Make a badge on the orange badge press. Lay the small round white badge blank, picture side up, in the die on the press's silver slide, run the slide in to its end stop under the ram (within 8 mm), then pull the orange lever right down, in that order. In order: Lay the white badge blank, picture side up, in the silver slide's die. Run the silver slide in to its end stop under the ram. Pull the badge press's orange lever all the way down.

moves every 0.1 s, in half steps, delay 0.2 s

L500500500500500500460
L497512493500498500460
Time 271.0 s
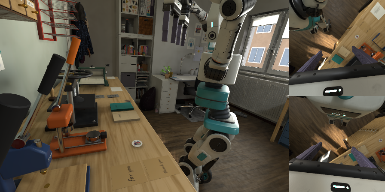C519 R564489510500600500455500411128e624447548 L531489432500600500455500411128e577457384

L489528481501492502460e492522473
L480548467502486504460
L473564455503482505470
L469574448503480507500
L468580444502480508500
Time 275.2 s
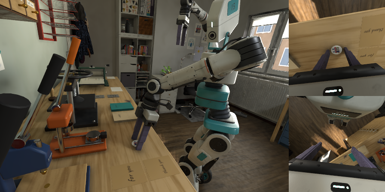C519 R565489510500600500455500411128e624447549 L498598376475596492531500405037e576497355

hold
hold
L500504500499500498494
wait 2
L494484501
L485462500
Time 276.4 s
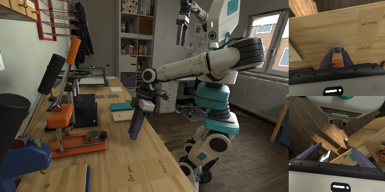C519 R565488510500600500455500411128e624447549 L488583377476597492531500405037e572500356

L402496499
L402502499
L407506499
L418504498
L434502500e440540547
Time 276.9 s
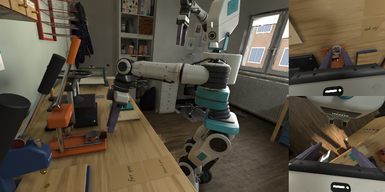C519 R564489510500600500455500411128e624447549 L465581377476597493531501405036e551523363

L453500499e459516535
L468498497e474514525
L484500499e488506512
hold
hold
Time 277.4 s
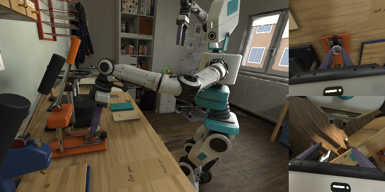C519 R564488510500600500455500411128e624447549 L451582377475597492531500405036e541530373

hold
L499514498
L499526498
L498526501
L500518500500500500518
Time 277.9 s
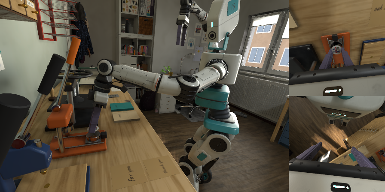C519 R565489510500600500455500411128e624447549 L451584376475596492531500405036e541531372

L500510500
hold
hold
hold
hold
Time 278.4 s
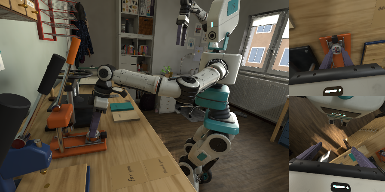C519 R565489510500600500455500411128e624447549 L450587376475596492531500405044e541531372

hold
hold
L511492504
L521486508499500503500
L525490506497500508500
L528500507495500513500
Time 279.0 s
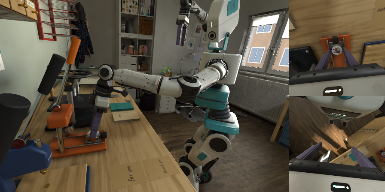C519 R564489510500600500455500411128e624447549 L453585378473596491531500405054e544530370

L531508510493500519500
L535510513494500520492
L529516511496500520500
L516520506496500515500
L506520504498500510500
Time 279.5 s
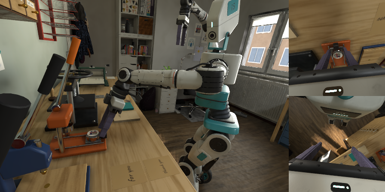C519 R565488510500600500455500411128e624447549 L461588380457589485531500405054e557516359

L503516501499500507500
hold
hold
hold
L500500500500500500472
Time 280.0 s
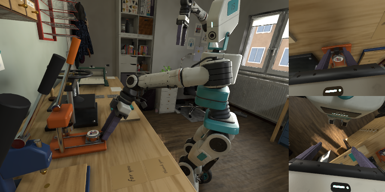C519 R565489510500600500455500411128e624447549 L462591380453587485531500405046e559513359

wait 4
L499500498498500501494
hold
hold
L483500492500500500500
L463500486
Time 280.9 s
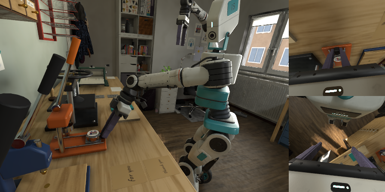C519 R565489510500600500455500411128e624447549 L462591380452587485531500405024e559513359

L442500479
L429500475
L431500475
L439500478
L452500482
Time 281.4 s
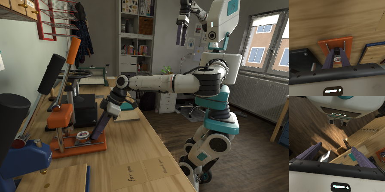C519 R565489510500600500455500411128e624447549 L449591376453587485531500405024e550527364

L465500487
L475500489
L481500493499500503522
hold
L494500496
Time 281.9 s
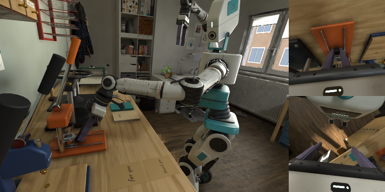C519 R565489510500600500455500411128e624447549 L438591373453587485531500405024e544533370

hold
hold
hold
hold
hold
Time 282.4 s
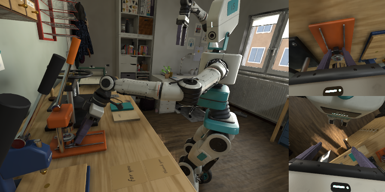C519 R565489510500600500455500411128e624447549 L437591372453587485531500405046e544533370

L509480505499500503500
L519456507499500503460
L523432507498500505460
L520414506497500508460
L516404506496500511500
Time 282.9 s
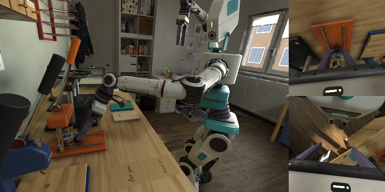C519 R565489510500600500455500411128e624447549 L440584373451586484531500405046e547528366

L514398507496500511500
L513396505496500511471
L512396503497500512500
L513398505498500510500
L513398505498500510500
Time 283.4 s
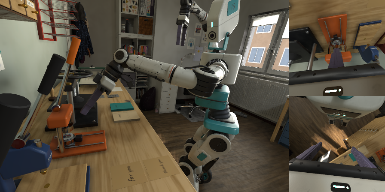C519 R565489510500600500455500411128e624447549 L445556374442579481531500405000e553520362

L513398505496500511500
L512398503494500511500
L513398505494500511500
L513398505497500512500
L513396505497500512500
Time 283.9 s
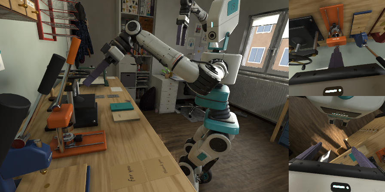C519 R565489510500600500455500411128e624447549 L449527376434572478531500405000e549520364

L513398505496500511500
Re502500499 L506404504496498511500e462478533
L496412500495498509500e473462528
L476422491496500506500e471458533
L453438484500500504500e474452534
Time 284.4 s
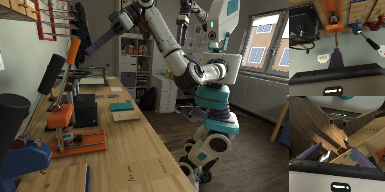C519 R565488510500600500455500411128e624446548 L451497377426563476531500405000e539516373

L442464480e480456529
L442490480499500503500e489472518
L445518481e492492510
L448536482e494506505
L458536486e496512502
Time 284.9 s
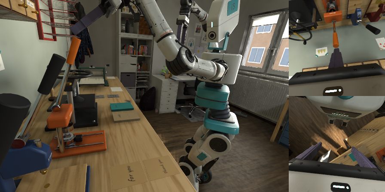C519 R565489510500600500455500411128e624447548 L437490372426562476531500405000e534506380

L473526490e499508498
L489512496
L497504499
hold
hold
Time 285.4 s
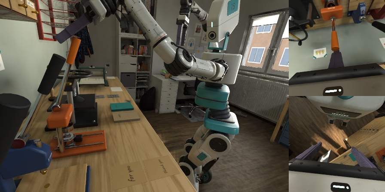C519 R565489510500600500455500411128e624446548 L431496370425562475531500405000e533508381

L518506505
L539516513
L562528520
L577540524
L582552526
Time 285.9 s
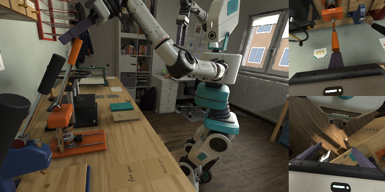C519 R564489510500600500455500411128e624446548 L438499372424561475531500405000e538512374

L582560526
L577570524
L573578524
L567586522
L559592519
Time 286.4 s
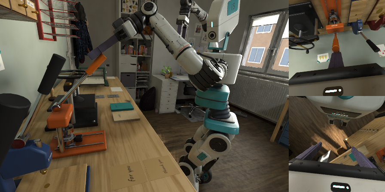C519 R565489510500600500455500411128e624446548 L458513379424560475531500405000e559516358

L551600516e570500474
L546610514e557498485
L534612511e547496487
L525612506
L515602504
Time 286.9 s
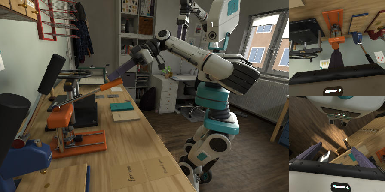C519 R565489510500600500455500411128e624446548 L470533383423558475531501405000e578514352

L509592500
L504574498
L501560497
L499546498
hold
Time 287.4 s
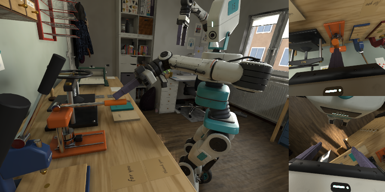C519 R565488510500600500455500411128e624446549 L473548384422558475531501405000e582513351

hold
L499522498
L497498497
L491460495
L484438494e466508507
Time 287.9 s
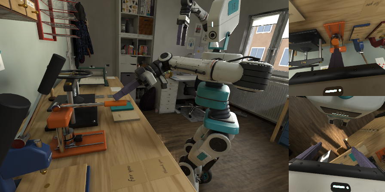C519 R565489510500600500455500411128e624446549 L473547384423559475531500405000e581513351

L475432489e452512511
L467428486e444514513
L458428484
L450432481
L442436479
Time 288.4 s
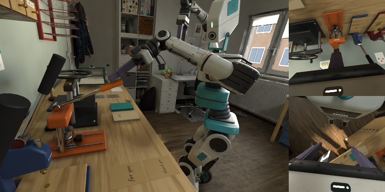C519 R565488510500600500455500411128e624447548 L466524382424560476531501405000e568515355

L436438477
L428442474
L423446472
L424456474
L431466475
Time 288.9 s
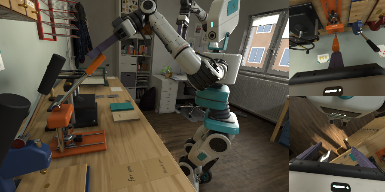C519 R565488510500600500455500411128e624447548 L446503375425562476531500405000e544515369

L442478480
L455484483
L473488488
L491488495
L513476505
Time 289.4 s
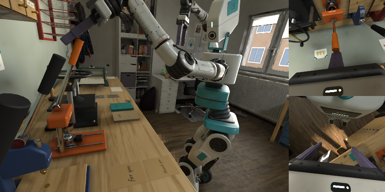C519 R564489510500600500455500411128e624447548 L432496370426562476531500405000e533509381

L534464511e509488491
L550456517e516486486
L562456520499500503500e519490480
L573470526497500508500e530510464
L581488527497500512540e538528454
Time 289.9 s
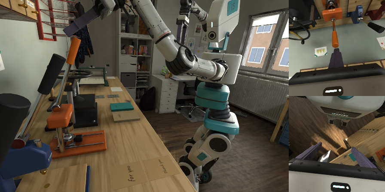C519 R564489510500600500455500411128e624447548 L442486374424561475531500405000e536506378

L578500526497500512540e543528454
L570506523496500511540
L553508520497500508540
L537506514500502504540
L519504507500502500540
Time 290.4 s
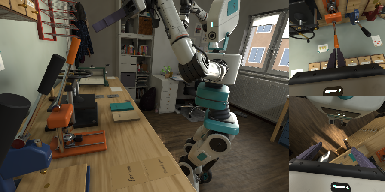C519 R565488510500600500455500411128e624447548 L461485380418551473532500405027e547512366

L505502502499500498540
L498500501502500499523
L498500501502500499500
hold
L500500500
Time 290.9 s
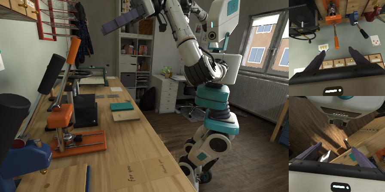C519 R564489510500600500455500411128e624447548 L464486381418550473531500405100e548513365

hold
hold
hold
hold
hold
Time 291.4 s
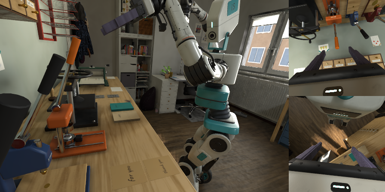C519 R565488510500600500455500411128e624447548 L464486381418550473531500405100e548513365

hold
hold
hold
hold
hold
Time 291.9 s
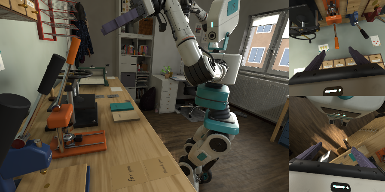C519 R565489510500600500455500411128e624447548 L464486381418550473531500405100e548513365

done
